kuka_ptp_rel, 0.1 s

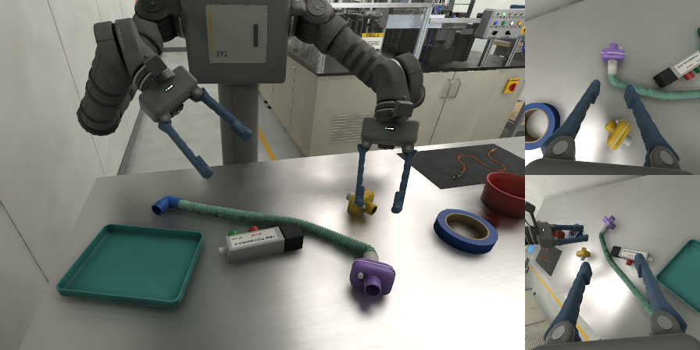R joints 48 23 -29 104 -145 100 -14, 605 -31 1053, 35 68 -64, 62 -68 -39, 88. L joints 45 46 -37 105 -155 90 -16, 653 258 959, 58 -22 -78, -45 -89 -9, 50. Camera 1079 -8 1306, -84 8 -54, 8 100 2

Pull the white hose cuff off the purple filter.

R: PTP_REL {A1 1.25, A2 -0.29, A3 -2.21, A4 -1.28, A5 -0.05, A6 -1.64, A7 3.74}
L: PTP_REL {A1 1.69, A2 -0.55, A3 -2.72, A4 -1.93, A5 0.05, A6 -2.49, A7 2.15}
